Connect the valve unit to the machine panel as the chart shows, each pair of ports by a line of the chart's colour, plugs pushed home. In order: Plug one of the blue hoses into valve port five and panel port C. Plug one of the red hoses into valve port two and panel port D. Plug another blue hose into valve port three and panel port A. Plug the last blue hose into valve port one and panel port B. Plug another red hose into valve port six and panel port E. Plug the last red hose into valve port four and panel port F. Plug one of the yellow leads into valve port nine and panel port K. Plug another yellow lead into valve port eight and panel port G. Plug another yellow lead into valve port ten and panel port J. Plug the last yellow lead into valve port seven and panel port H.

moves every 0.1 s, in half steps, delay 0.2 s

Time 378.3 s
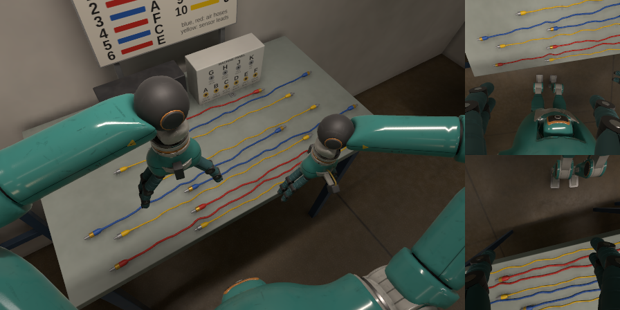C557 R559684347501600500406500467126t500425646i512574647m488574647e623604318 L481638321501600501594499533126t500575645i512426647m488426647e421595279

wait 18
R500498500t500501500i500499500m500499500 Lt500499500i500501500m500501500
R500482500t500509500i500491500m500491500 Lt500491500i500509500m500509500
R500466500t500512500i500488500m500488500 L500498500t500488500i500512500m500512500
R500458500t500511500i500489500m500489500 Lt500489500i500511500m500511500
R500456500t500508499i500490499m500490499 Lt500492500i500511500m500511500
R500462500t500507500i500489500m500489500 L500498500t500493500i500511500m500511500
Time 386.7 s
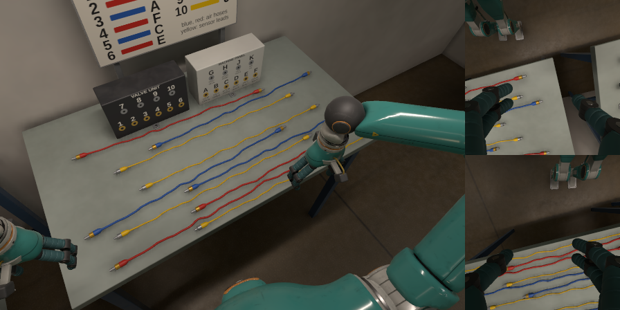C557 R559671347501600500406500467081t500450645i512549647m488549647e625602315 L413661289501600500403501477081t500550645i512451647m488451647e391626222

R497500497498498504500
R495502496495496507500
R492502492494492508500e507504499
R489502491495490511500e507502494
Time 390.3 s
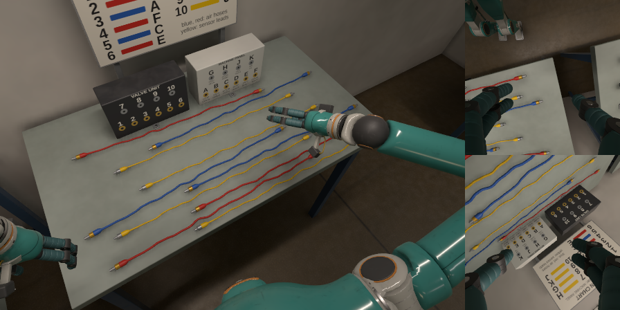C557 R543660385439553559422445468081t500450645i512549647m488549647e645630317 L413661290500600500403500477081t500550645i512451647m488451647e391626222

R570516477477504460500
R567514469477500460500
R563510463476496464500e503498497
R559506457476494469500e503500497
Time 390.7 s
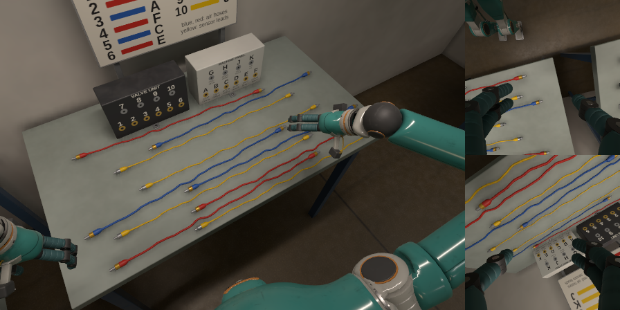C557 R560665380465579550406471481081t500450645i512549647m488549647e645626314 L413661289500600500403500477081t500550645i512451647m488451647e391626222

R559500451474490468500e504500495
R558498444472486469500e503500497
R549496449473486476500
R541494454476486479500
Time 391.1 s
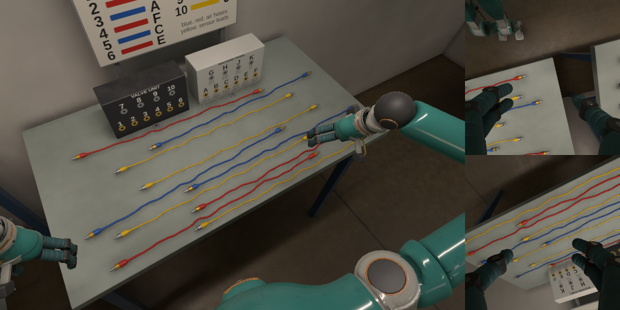C557 R571666371480591535403487478081t500450645i512549647m488549647e646626312 L413661290500600500403500477081t500550645i512451647m488451647e391626222

R535492456477486482500
R532490459478486485500
R529488462481486488500
R525488467484488491500
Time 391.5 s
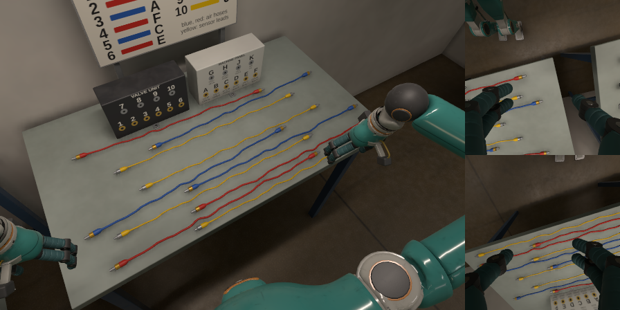C557 R581664361491598517405497469081t500450645i512549647m488549647e647626311 L413661290500600500403500477081t500550645i512451647m488451647e391626222

R520490472486490492500
R516492476488490493500
R514494482490492494500
R510494487493494495500
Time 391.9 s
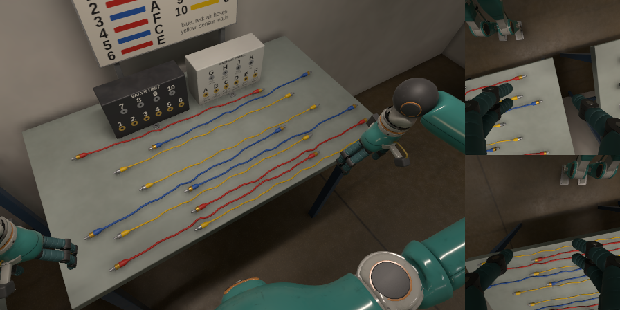C557 R586662353497600504408499461081t500450645i512549647m488549647e647626310 L413661289500600500403500477081t500550645i512451647m488451647e391626222

R506496492
R502500496498500499500
hold
hold
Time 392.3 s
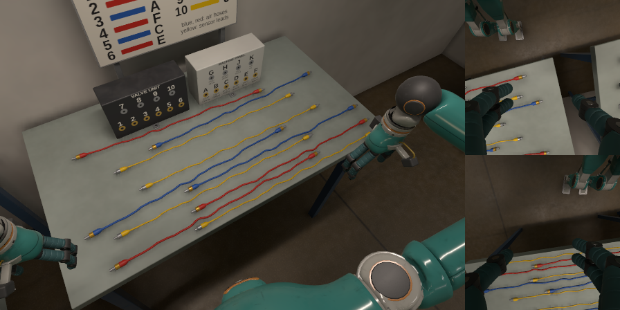C557 R588661351500600501410500457081t500450645i512549647m488549647e647626310 L413661289500600500403500477081t500550645i512451647m488451647e391626222

hold
B501499500
B503496502
R501500503 B506492505
B510487508
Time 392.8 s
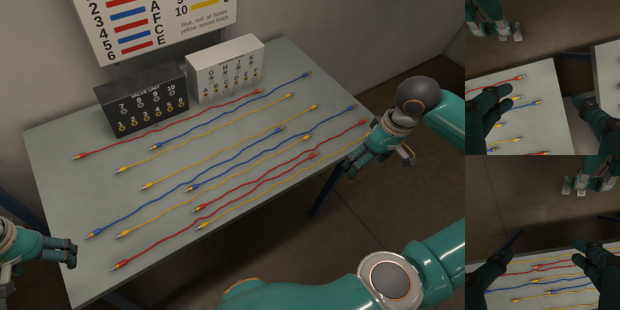C557 R588661351500600500410500457081t500450645i512549647m488549647e647626310 L413661290500600500403500477081t500550645i512451647m488451647e391626223

B514482510
B517477512
B520474514
B522471516
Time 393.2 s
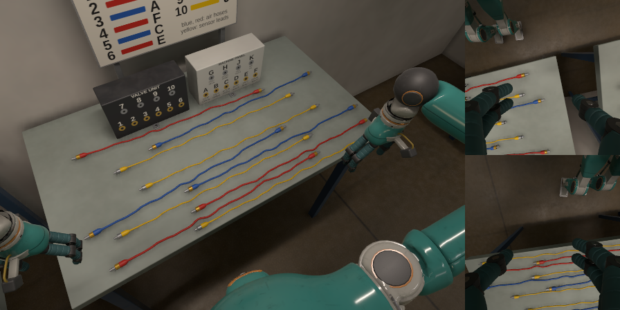C557 R589661357500600500410500455081t500450645i512549647m488549647e649626318 L416661292501600500403501475081t500550645i512451647m488451647e396626225

B524468518
B526466519
B527465520
B527464520
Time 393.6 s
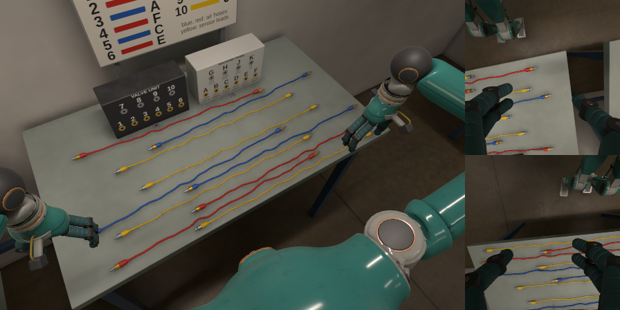C557 R592661374500600500413500451081t500450645i512549647m488549647e654626337 L422661300501600500405501470081t500550645i512451647m488451647e405626232

B528464520
B527465520
B526467519
B524469518
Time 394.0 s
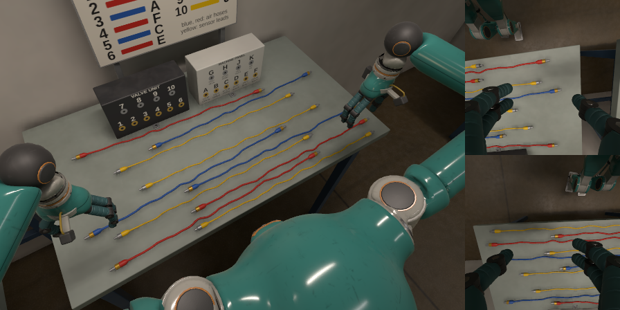C557 R595661395500600500416500446081t500450645i512549647m488549647e659626362 L430661311500600500407500464081t500550645i512451647m488451647e417626241

B522471516
B520474514
B517477513
B514482510
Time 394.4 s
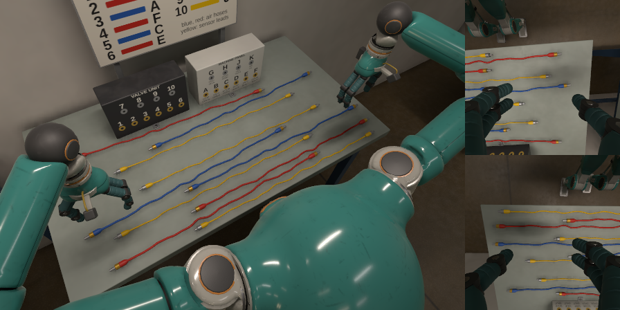C557 R596661413500600500419500441081t500450645i512549647m488549647e661626384 L436661320500600500409500459081t500550645i512451647m488451647e426626250

B510487507
B506491505
hold
hold
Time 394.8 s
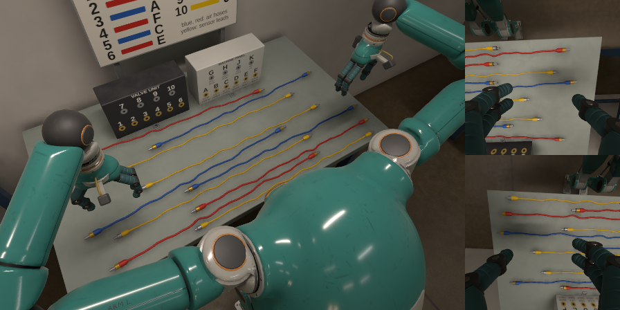C557 R596661424500600500421500439081t500450645i512549647m488549647e662626397 L439661327500600500410500456081t500550645i512451647m488451647e432626256

hold
hold
hold
hold
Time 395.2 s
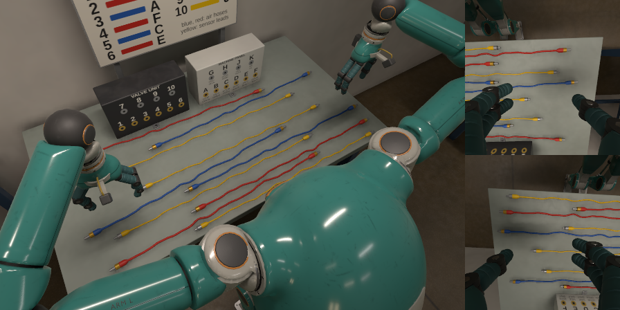C557 R596661425500600500421500438081t500450645i512549647m488549647e662626398 L439661326500600500410500456081t500550645i512451647m488451647e433626256

hold
hold
R496506519500516500500t500507497i500494498m500494498 L501506520500484500500t500493497i500506498m500506498
R493512541502530501500t500512492i500489491m500489491 L502512543502470501500t500488491i500511491m500511491
